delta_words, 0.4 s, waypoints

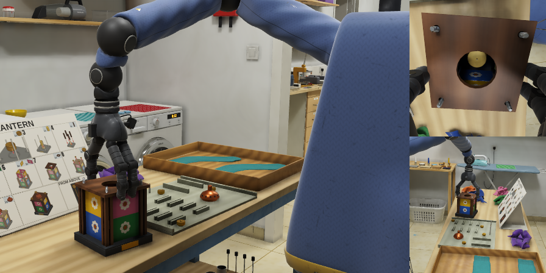R -228 352 1198, 1 100 1, 70 0 -71, 126, tips 0 -77 177, 15 72 178, -15 71 178. Camera 506, 0 19 98, 100 -2 0

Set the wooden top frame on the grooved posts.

R tipaway 0 open 25t500486500i500513500m500514501
